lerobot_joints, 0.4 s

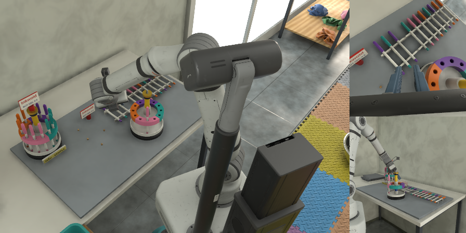R joints -45 15 117 -48 53 89, 476 233 133, 49 -35 -80, -28 -93 24, 22. Torso joints 341. Base. Camera -465 499 1033, 62 -35 -70, -43 -90 6
{"j1.pos": -45.5, "j2.pos": 14.5, "j3.pos": 117.2, "j4.pos": -47.9, "j5.pos": 53.3, "j6.pos": 89.0, "grip.pos": 20, "t1.pos": 341.2, "forward.pos": 0.0, "left.pos": 0.0, "turn_left.pos": 0.0}

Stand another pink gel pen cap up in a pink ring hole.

{"j1.pos": -34.2, "j2.pos": 20.8, "j3.pos": 107.1, "j4.pos": -30.4, "j5.pos": 49.2, "j6.pos": 55.5, "grip.pos": 20, "t1.pos": 341.2, "forward.pos": 0.0, "left.pos": 0.0, "turn_left.pos": 0.0}
